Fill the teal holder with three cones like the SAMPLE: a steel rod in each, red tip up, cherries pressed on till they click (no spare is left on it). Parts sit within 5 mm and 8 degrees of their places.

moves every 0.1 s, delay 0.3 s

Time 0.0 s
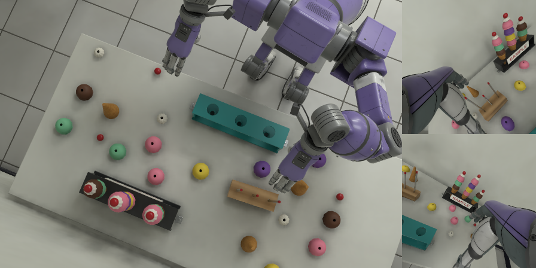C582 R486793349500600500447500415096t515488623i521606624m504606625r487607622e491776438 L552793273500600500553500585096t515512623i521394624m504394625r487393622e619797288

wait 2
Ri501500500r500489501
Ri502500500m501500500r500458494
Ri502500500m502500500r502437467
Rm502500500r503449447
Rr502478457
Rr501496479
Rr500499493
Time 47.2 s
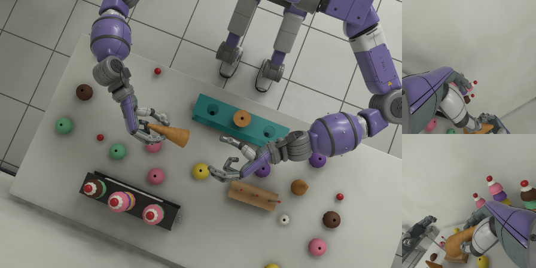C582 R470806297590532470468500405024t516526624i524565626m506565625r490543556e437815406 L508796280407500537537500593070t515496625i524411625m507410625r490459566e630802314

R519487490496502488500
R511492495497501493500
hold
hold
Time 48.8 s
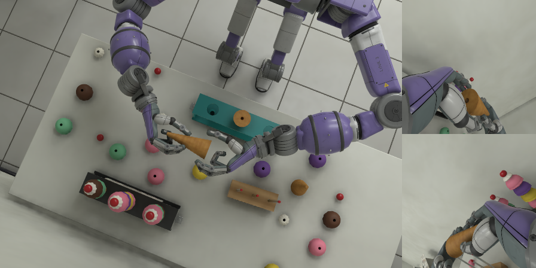C582 R484796289593500463463500407024t515526624i524565626m506565625r490543556e443823400 L499796284407497537537500593070t515496625i524411625m507410625r490459566e623788308

Li500506500
Lt500496500i500506500m500505500
Lt500496500i500505500m500505500
Lt500496500i500505500m500505500
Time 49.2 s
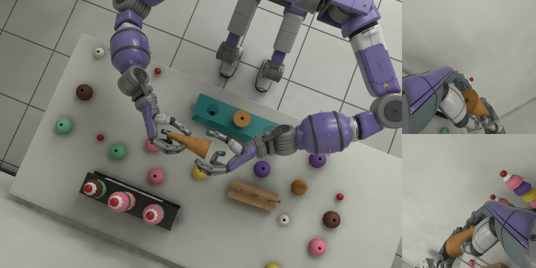C582 R484796289593500463463500407024t515526624i524565626m506565625r490543556e443823400 L499795284407497537537500593066t515494625i524414625m507413625r490459566e623788308

Lt500496500i500505500m500505500
Lt500496500i500505500m500505500
Lt500496500i500505500m500505500
Lt500496500i500505500m499500500
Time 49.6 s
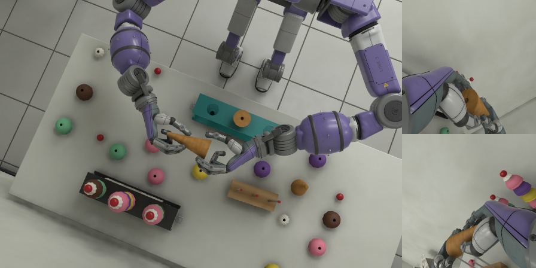C582 R484796289593500463463500407024t515526624i524565626m506565625r490543556e443823400 L499795284407497537537500593054t515489625i524421625m507419625r490459566e623788308

Lt500500499i499500500m499500500
Lt500496500i499501500m500502500r500500499
Lt501491499i499504499m500505499r500500497
Lt501488499i500506499m500506499
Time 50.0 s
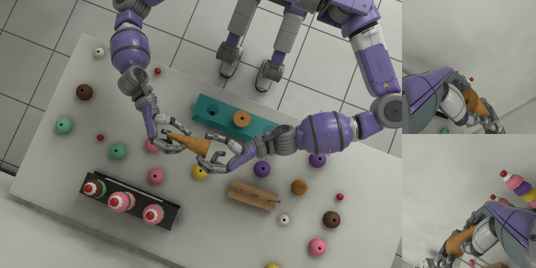C582 R484796290593500463463500407024t515526624i524565626m506564625r490543556e443823400 L499795284407497537537500593046t515485625i524425625m506422625r490459566e623788308

Rt501509498i499495499m500496499 Lr500500497
Rt500503500i500498500m500499500 Lt501489498i500507499m500507498r500500497
Rt500499500i500501500m500501500
Rt500499500i500501500m500501500 Lm500507499r500500497
Rt500499500i500502500m500502500 Lm500506499r500500497
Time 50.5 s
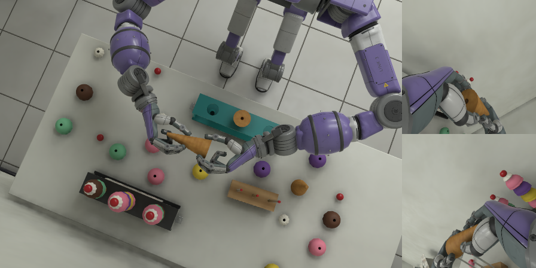C582 R484796289593500463463500407024t515526624i524565626m506564625r490543556e443823400 L499795284407497537537500593044t515483624i524425625m506423625r490459563e623788308

Rt500498500i500503500m500503500
Rt500495500i500507500m500506500r500499501 Lr500499497
Rt501491500i500509500m500509500r500499505
Rt500495500r500497506
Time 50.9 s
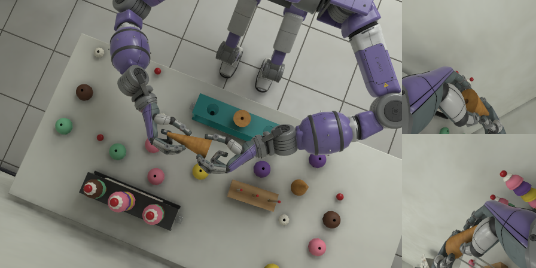C582 R484796289593500463463500407027t515524625i524566626m506566625r490543556e443823400 L499796284407497537537500593044t515484624i524426625m506424625r490459559e623788308

Rr500498507 Lt501488499r499499499
Rm501502500r500499505
hold
R499500500r500500502 L502500500
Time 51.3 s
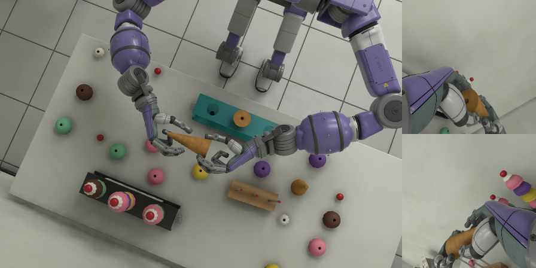C582 R484796289593500463463500407043t515517625i524575626m506575626r490541560e443823400 L499796284407497537537500593044t515484624i524426625m506424625r490458557e623788308

R493500503 L512500497499501499500
R486500505 L522501495499502497500
R482500507 L522504498497504492500e519532515
R482500507 L513507506495506488500e510524510
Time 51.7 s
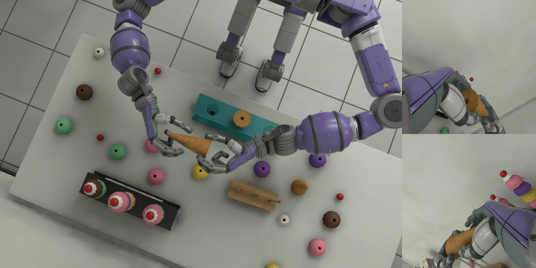C582 R484796289593500463463500407045t515517625i524576626m507576626r490540565e443823400 L499796284407497537537500593044t515484624i524426625m506424625r489458556e623788308

R488501505 L503508512493508486500e503507503
R495501502 L499508514492508485500e499495498
L498507516492509485500e497490496
L498508515492509485500
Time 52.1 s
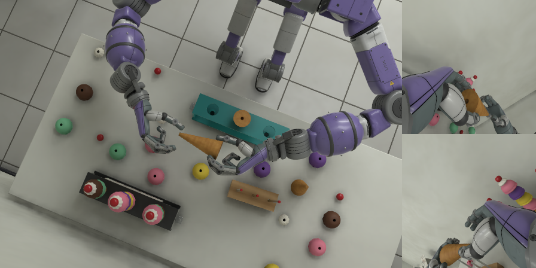C582 R478796292593500463463500407045t515517625i524576626m507576626r490540566e442823403 L507798284410509542542500591044t515484624i524426625m506424625r489458556e630798313

L498508515491509485500
L498508515490509485500
L498507516490509486500
L497508516490509486500
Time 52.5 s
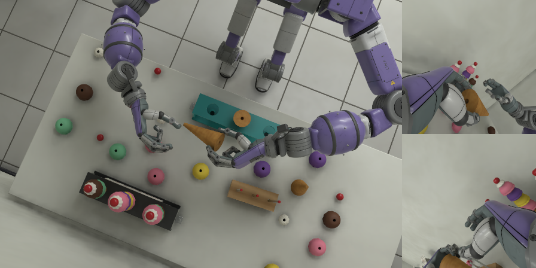C582 R476796293593500463463500407045t515517625i524576626m507576626r490540566e442824403 L507802290420533550553500585044t515484624i524426625m506424625r489458556e629795311

L497509516489508486500
L498508515489508487500
L498508516488509487500
L498508516488509488500e489485495
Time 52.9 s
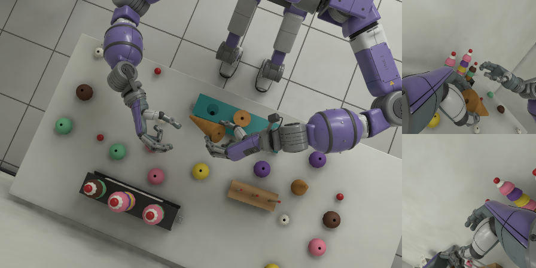C582 R476796293593500463463500407045t515517625i524576626m507576626r490540566e442824403 L506806297436555553563500577044t515484624i524426625m506424625r489458556e625790309

L497509517488509488500
L497509516488508488500
L497509517487509488500
L498508516486509489500
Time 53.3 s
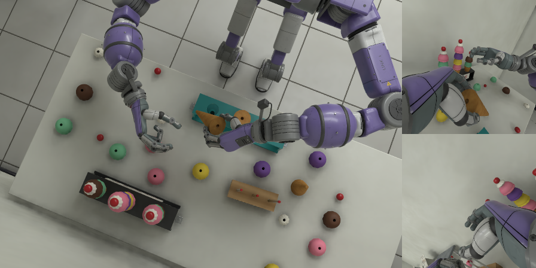C582 R476796293593500463463500407045t515517625i524576626m507576626r490540566e442823403 L506811303454574548572500569044t515484624i524426625m506424625r489458556e621785307

L498509517486509490500
L498510517486508490500
L498510518486508490500
L498509518486508491500
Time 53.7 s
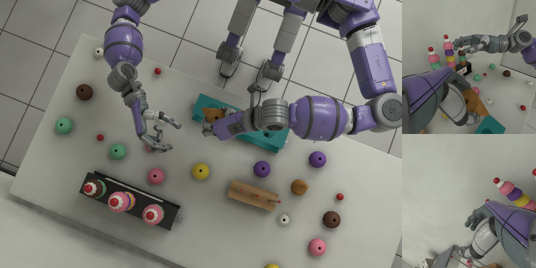C582 R476796293593500463463500407045t515517625i524576626m507576626r490540566e442823403 L506815310472589537580500560044t515484624i524426625m506424625r489458556e615780305

L498509518486509492500
L498510517486509492500
L498509516487508493500e479488499
L499507513489506495500
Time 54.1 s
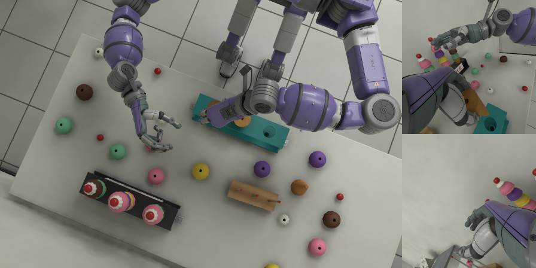C582 R476796293593500463463500407045t515517625i524576626m507576626r490540566e442823403 L506820316489597520587500550044t515484624i524426625m506424625r489458556e607776304

L500504508493503497500
hold
hold
hold
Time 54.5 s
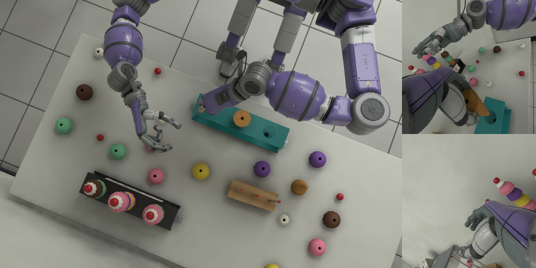C582 R476796293593500463463500407045t515517625i524576626m507576626r490540566e442823403 L506823322499600503592500540044t515484624i524426625m506424625r489458556e600772303

L498509501499500499500
L497520501497500498500
L498530501
L500535500
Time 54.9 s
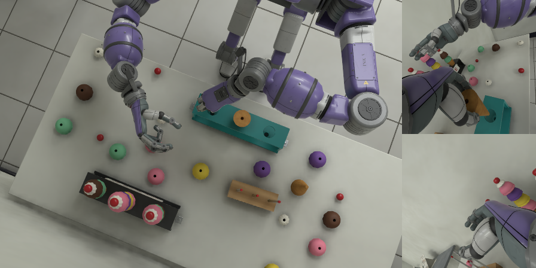C582 R476796293593500463463500407045t515517625i524576626m507576626r490540566e442823403 L506824323500600500592500539044t515484624i524426625m506424625r489458556e599772303

L501535500
L500530501e498517500
L500522501
L500515500
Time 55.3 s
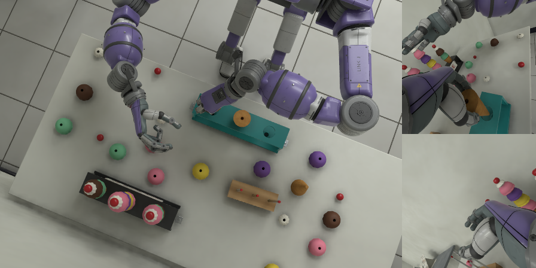C582 R476796293593500463463500407045t515517625i524576626m507576626r490540566e442823403 L505835323502600497592499539044t515484624i524426625m506424625r489458556e596778303

L500513500
L500511500
L500507500
hold
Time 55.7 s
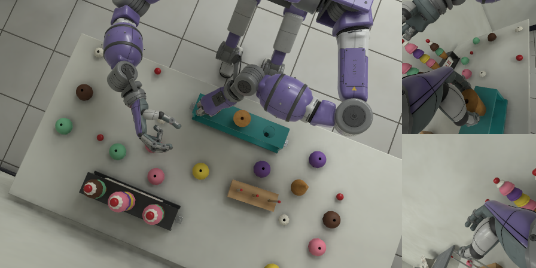C582 R476796293593500463463500407045t515517625i524576626m507576626r490540566e442823403 L505845323502600497592499539044t515484624i524426625m506424625r489458556e595784303

hold
Lt501491499i499504499m500504499
Lt500497500i500501500m500502500
Lt500501500i500499500m500499500
Lt500501500i500499500
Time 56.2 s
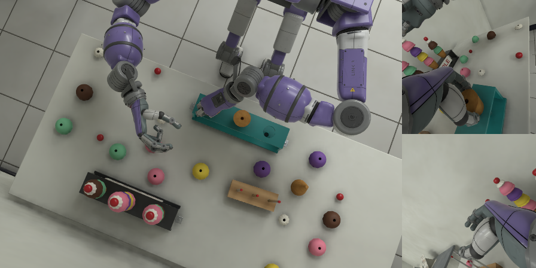C582 R476796293593500463463500407045t515517625i524576626m507576626r490540566e442823403 L505848323502600497592499539044t515484624i524426625m506424625r489458556e595787303

Lt500502500i500498500m500498500
Lt500502500i500498500m500497500
Lt500505500i500493500m500494500r500501502
Lt500506500i500491500m500493500r500501505
Lr501502506
Lm500497500r501501506
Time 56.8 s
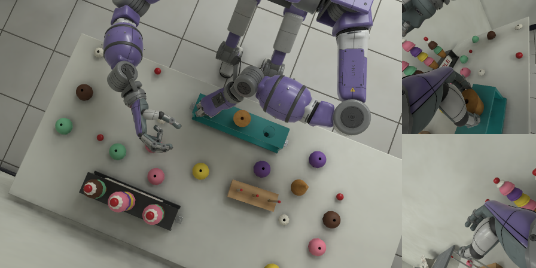C582 R476796293593500463463500407045t515517625i524576626m507576626r490540566e442823403 L505848323502600497592499539049t515487625i524424625m506422625r489458556e595787303

Lr500501505
hold
L500498500r500500502
L501485499
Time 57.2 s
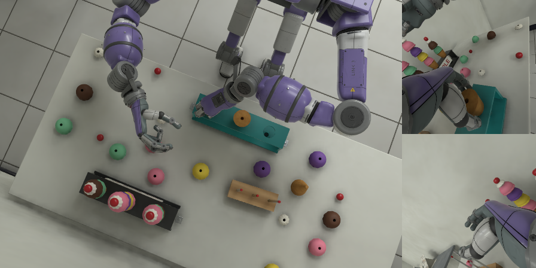C582 R476796293593500463463500407045t515517625i524576626m507576626r490540566e442823403 L505848323502600497592499539062t515492625i524415625m506415625r490460562e595787303

L504471496500499500500t500497500i499504500m500503500
L515467487500497500500t500495500i499506500m500505500e521477500
L527471477500494500500m500505500e536478502
L537479469501493500500t500496500i500504500m500505500e546484506
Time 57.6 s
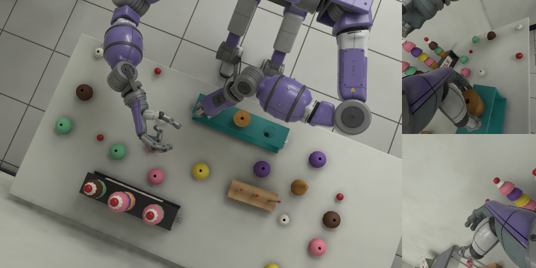C582 R476796293593500463463500407045t515517625i524576626m507576626r490540566e442824403 L505846323502600497592499539063t515493625i524415625m506414625r490460566e596785303

L541488465501492500500t500501500i501500500m500501500e548492510
L543494463501491500500t500496500i500502500m500502500e549497513
L542498464500491500500t500499500i500501500e546499515
L543501464500492500500t500497500m500502500e542502517
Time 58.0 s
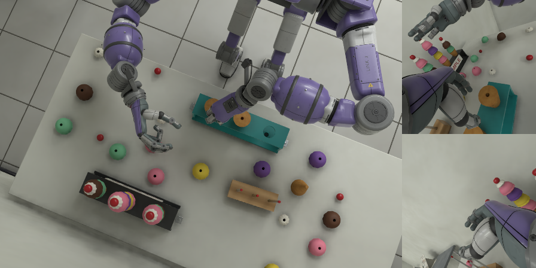C582 R476796293593500463463500407045t515517625i524576626m507576626r490540566e442824403 L515834315502600498589500546053t515488625i523421625m506420625r490460566e608777304

L542501464500492500500t500493499i500503500m500504499r500500498e538502518
L543504464501492500500t500499500i500499500m500499500r500500501e537503520
L543505464501491501500i500499500m500499500r500500501e531503520
L543508463500491500500e528504519
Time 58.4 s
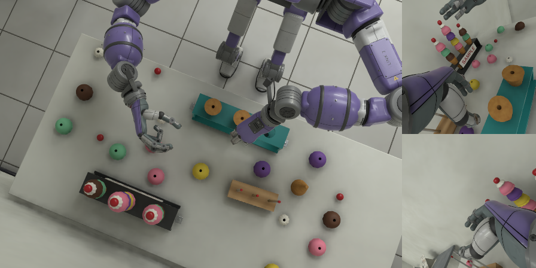C582 R476796293593500463463500407045t515517625i524576626m507576626r490540566e442824403 L533832299501600498583500556049t515486625i524422625m506422625r490460566e628777310

L542510464500492500500e523505517
L542508464500492500500e520504516
L542508464500491500500e515503513
L543509464500491500500e513502512
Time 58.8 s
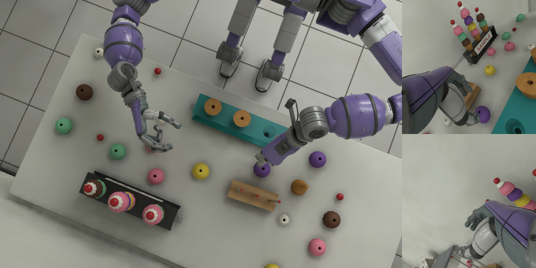C582 R476796293593500463463500407045t515517625i524576626m507576626r490540566e442823403 L551835284501600500575500566048t515484625i524422625m506422625r490460566e642778318

L541509465500492500500
L535508471500493500500
L528507477500494500500
L515504487
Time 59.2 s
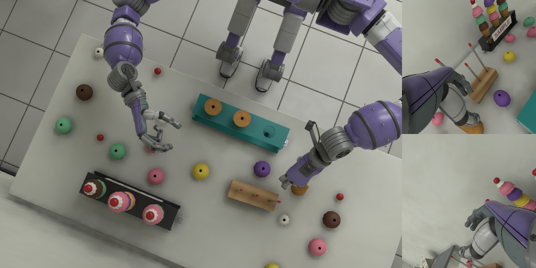C582 R476796293593500463463500407045t515517625i524576626m507576626r490540566e442823403 L568838268500600500567500575048t515485625i524422625m506422625r490460566e649780323

L505501495
hold
hold
hold
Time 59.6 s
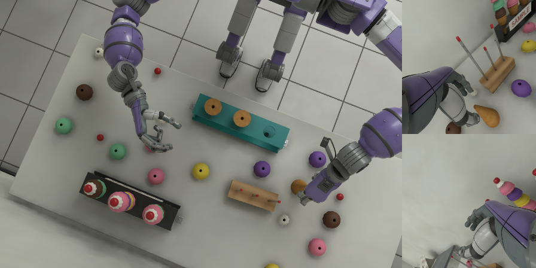C582 R476796293593500463463500407045t515517625i524576626m507576626r490540566e442823403 L580841258500600501560499580048t515485625i524422625m506422625r490460566e651781325

L500512500
L500523500
L500530501
L500529500
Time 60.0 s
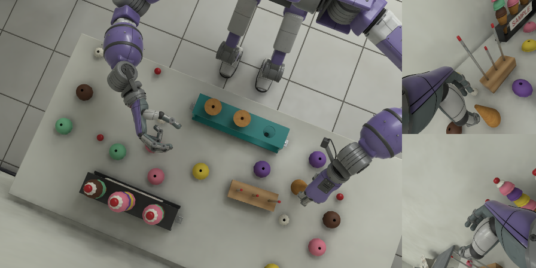C582 R476796293593500463463500407045t515517625i524576626m507576626r490540566e442823403 L580841258500600500560500580048t515485625i524422625m506422625r490460566e651781325

L500525500
L500521500
L500518500
L501516500e497502497
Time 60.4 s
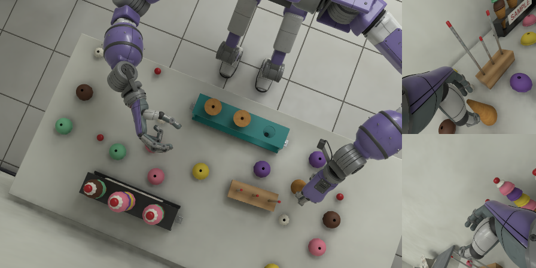C582 R476796293593500463463500407045t515517625i524576626m507576626r490540566e442823403 L579852258500600501560499580048t515485625i524422625m506422625r490460566e649784324

L500510500
L500503500
L500500500
Lt500497500i500503500m500503500
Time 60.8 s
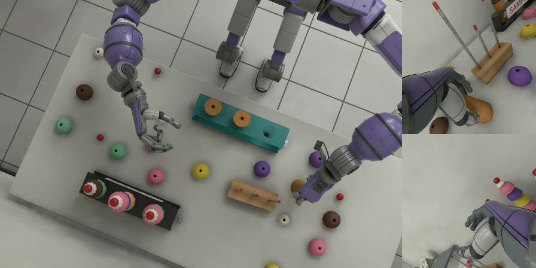C582 R476796293593500463463500407045t515517625i524576626m507576626r490540566e442823403 L580860259500600501561499580048t515485625i524422625m506422625r490460566e648786323

Lt500495500i500505500m500505500
Lt500495500
Lt500495500i500505500m500505500
Lt500496500i500505500m500505500
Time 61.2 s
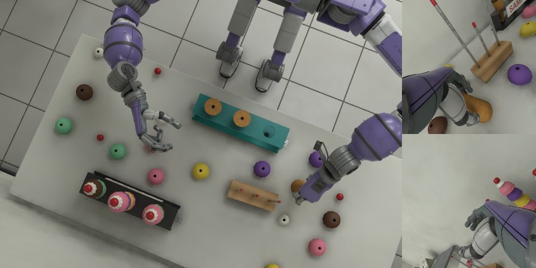C582 R476796293593500463463500407045t515517625i524576626m507576626r490540566e442824403 L580861258500600500560500580045t515483625i524423625m506423625r490460566e648786323

Lt500496500m500505500
Lt500495500i500505500m500505500
Lt500495500i500504500m500505500
Lt500495500i500505500m500505500
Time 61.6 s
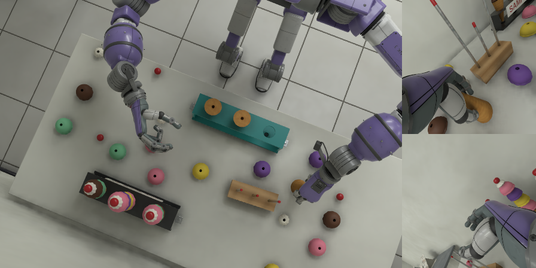C582 R476796293593500463463500407045t515517625i524576626m507576626r490540566e442824403 L580861258500600500560500580033t515478625i524430625m506430625r490460566e648786323

Lt499500500i500505500m500499500
Lt500494498i500502499m500502499r500500499
Lt501488497i499503499m500504498r500500497
R501500499t500499500i500502500m500502500 L500498500t502485496i499504498m500506498
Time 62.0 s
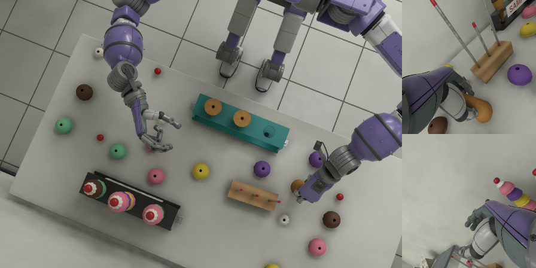C582 R476796293593500463463500407045t515517625i524576626m507576626r490540566e442824403 L580861258500600500561500580026t515475625i524434626m506434626r490460566e648786323

R506500497t500493500i500508500m500507500 L500485500t501489498i499504499m500505499r500500497
R511500495t500488500i500513500m500512500 L498470501500499501500i499505499r500500497
R513499495 L493462508503499505500t501489498i499506499m500506498r500500497
R512500496 L488463515507498509500t501489497r500500497
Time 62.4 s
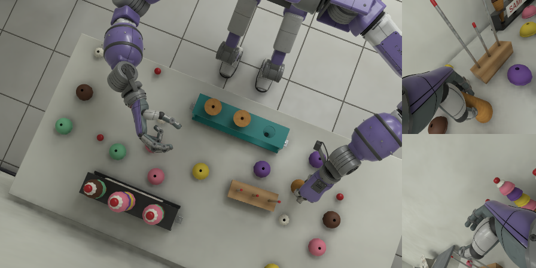C582 R477796292593500463463500407046t515516625i524577626m507578626r490540566e442824403 L580860259500600501561499580024t515473624i524434625m506434625r490460564e648786323

R507500498 L482468521509498513500r500500497
L478475523510497515500t501487496i499507498m499507497
L476479524511497516500t501486496r500499497
R500500500 L476479523511497516500
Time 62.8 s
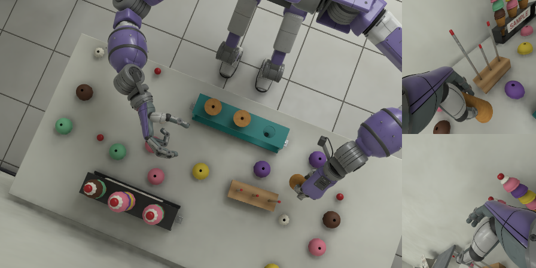C582 R482796290593500463463500407069t515505625i524589626m507589626r490540566e443824401 L576845263492599506559500581024t515473624i524434626m507434625r490460560e651783326

L475479521511497516500e503496503
L474479520511497517500r500499499
L472478518511497517500
L473479516510497516500
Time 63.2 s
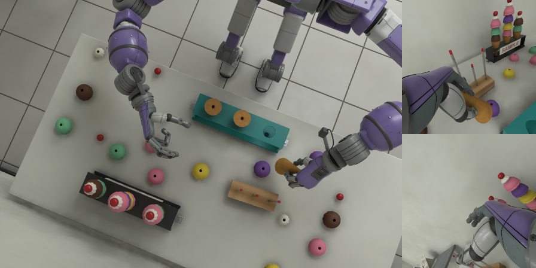C582 R482796290593500463463500407069t515505625i524589626m507589626r490540566e443824401 L565836273469593520555500583024t515473624i523434625m506434625r490459557e653782328

L471479514509497517500
L470479511509496517500
L469479509509497517500
L468478507509497517500
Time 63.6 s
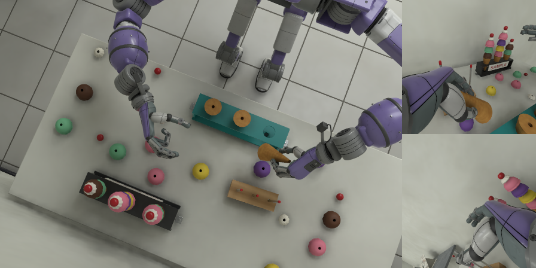C582 R482796290593500463463500407069t515505625i524589626m507589626r490540566e443823401 L553826281448579531551500586024t515473624i523434625m506434625r490458556e653781328

L467479504509497517500
L467480502509497517500e485502486
L467480499509497517500
L466480497508496518500
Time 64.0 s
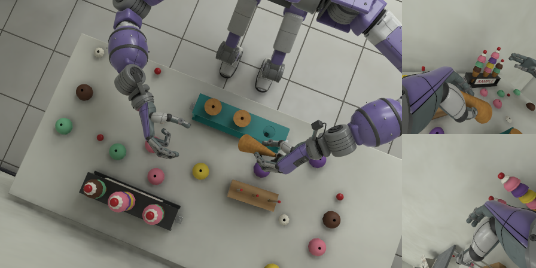C582 R482796290593500463463500407069t515505625i524589626m507589626r490540566e443823401 L539816285429560538547500588024t515473624i523434625m506434625r490458556e651783326

L466481496508496518500
L467482494508496517500
L466482492507497518500
L467482492507497517500
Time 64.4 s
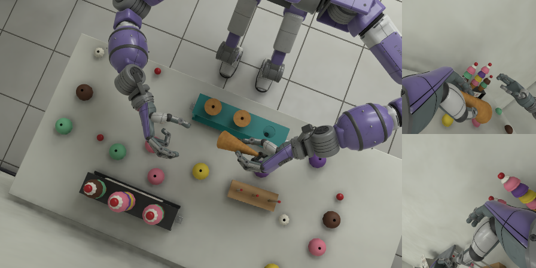C582 R482796290593500463463500407069t515505625i524589626m507589626r490540566e443824401 L524807285416535540543500590024t515473624i523434625m506434625r490458556e644784320

L471485492506497515500
L478487494504497512500
L488495496503498507500
hold
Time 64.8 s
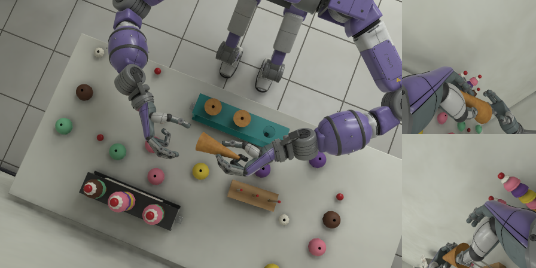C582 R482796290593500463463500407069t515505625i524589626m507589626r490540566e443824401 L510798282408509539539500592024t515473624i523434625m506434625r490458556e634793314

hold
hold
R507502497500500498500
R514503495500500497500 Lt501488497r500499500
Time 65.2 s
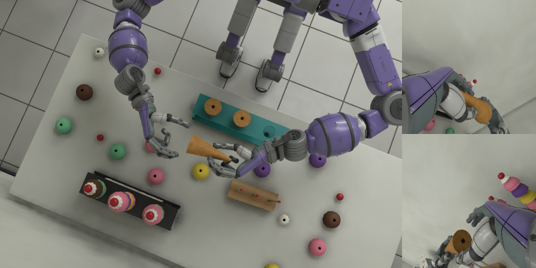C582 R482796290593500463463500407069t515505625i524589626m507589626r490540566e443824401 L506796281407500538538500593024t515473624i523434625m506434625r490458556e628797312

R517503494499500497500
R515501495499500498500e503501494
R513501495e502499495 Lt501489497m500506498
R511500496e501498495 Li499506498
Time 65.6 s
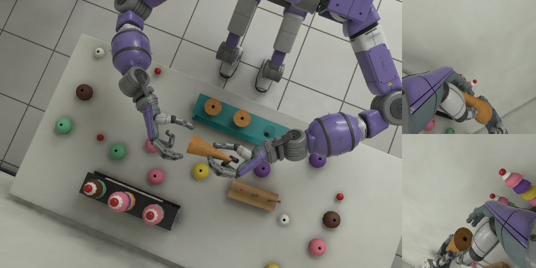C582 R485796289593497463463500407069t515505625i524589626m507589626r490540566e444825400 L506796281407500537537500593024t515473624i523434625m506434625r490457556e628797312

R507500498e501499496
Re500500499
hold
R500500500t500501500i499499500m500497500
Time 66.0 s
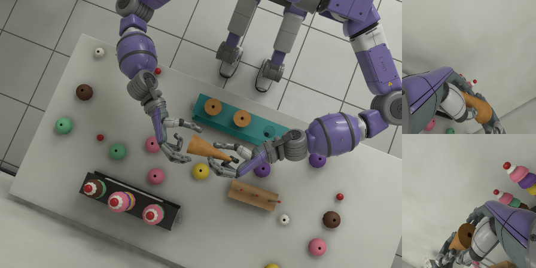C582 R491797287593496463463500407069t515505625i524589626m507589626r490540566e445825397 L506796281407500537537500593024t515473624i523434625m506434625r490457556e628797312

Rt500503500i499497500m500495500 L500499500
Rm500495500
Rt500503500i500497500m500495500
Rt500503500i500497500m500495500
Rm500495500
